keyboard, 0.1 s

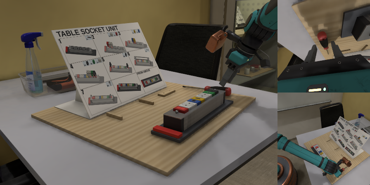R 315 265 943, -35 89 29, -65 0 -76, 48. Camera 335, -1 30 95, 100 3 0

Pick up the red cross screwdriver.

> a2 f8 w2
